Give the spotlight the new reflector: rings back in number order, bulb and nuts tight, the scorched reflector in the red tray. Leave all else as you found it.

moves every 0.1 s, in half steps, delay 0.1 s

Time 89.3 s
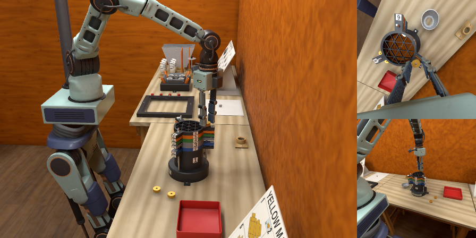C523 R530626541499600500575501566034e450518537

R500500500500612500500
R500500500500614500500e506486529
R500500500500614500500
R498502499500614500500
R500500500500612500500
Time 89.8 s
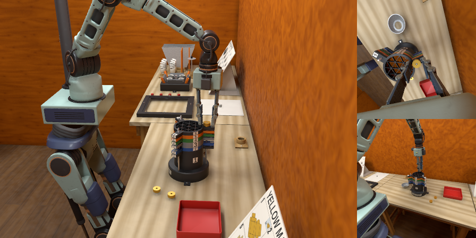C523 R529626541499600500594501467034e452514546

R500500500500612500500
R500500500500612500500
R500500500500612500500
R500500500500612500500
R500500500500612500500
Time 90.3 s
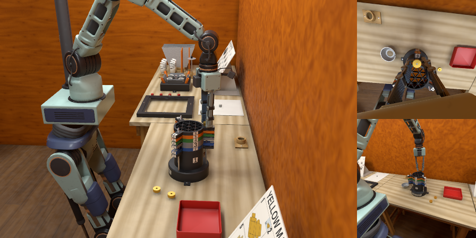C523 R529626541499600500518500402034e455511555

R500500500500612500500e508496521
R500500500500614500500
R498500499500610500500
R500500500500610500500
R500500500499612502500
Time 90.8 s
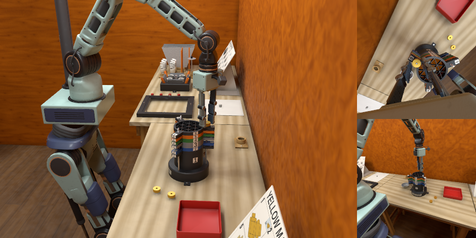C523 R529626541499600500424500435034e458509562

R500500500499616502500
R500500500500612500500
R500500500498612499500
R500500500498614499500
R500500500500614500500e507500519
